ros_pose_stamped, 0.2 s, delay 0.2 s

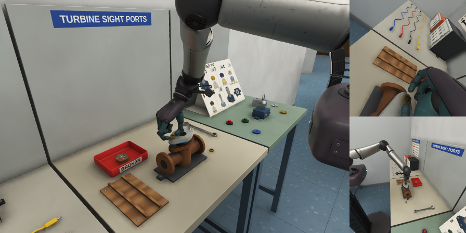R 549 42 134, 0 -1 -100, 20 98 -1, 15, tips 17 26 107, 17 67 108, 7 44 74, -10 41 66, -21 39 60. Base. Camera 121 543 505, 58 -71 -40, -78 -63 -1
pose: {position: {x: 0.5491, y: 0.0422, z: 0.1336}, orientation: {x: 0.099, y: 0.995, z: -0.004, w: 0.003}}
gripper: {position: 0.0148}
thumb: {thumb_x: 0.0168, thumb_y: 0.0259, thumb_z: 0.1068}
index: {index_x: 0.0174, index_y: 0.0674, index_z: 0.1081}
middle: {middle_x: 0.0066, middle_y: 0.0440, middle_z: 0.0741}
ring: {ring_x: -0.0097, ring_y: 0.0407, ring_z: 0.0656}
little: {little_x: -0.0214, little_y: 0.0390, little_z: 0.0596}
base: {forward: 0.0000, left: 0.0000, turn_left: 0.000}

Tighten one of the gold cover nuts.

pose: {position: {x: 0.5467, y: 0.0430, z: 0.1327}, orientation: {x: -0.411, y: 0.912, z: -0.002, w: 0.003}}
gripper: {position: 0.0142}
thumb: {thumb_x: 0.0168, thumb_y: 0.0260, thumb_z: 0.1068}
index: {index_x: 0.0167, index_y: 0.0677, index_z: 0.1083}
middle: {middle_x: 0.0066, middle_y: 0.0440, middle_z: 0.0742}
little: {little_x: -0.0207, little_y: 0.0391, little_z: 0.0590}
base: {forward: 0.0001, left: 0.0000, turn_left: 0.000}
